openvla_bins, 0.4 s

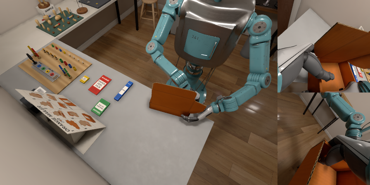R 331 63 938, 4 62 78, 91 30 -28, 12, tips 15 32 125, 22 58 126, 4 60 126. L 276 95 847, -82 -30 49, 37 -93 6, 74, tips 15 -2 124, 21 -91 126, 5 -91 125. Base. Camera 853, -5 -55 -83

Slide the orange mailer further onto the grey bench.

128 128 128 128 127 127 0 129 137 125 127 122 126 128 125 126 128 128 128 129 128 129 198 128 128 128 128 128 128 128 128 128 128 128 128
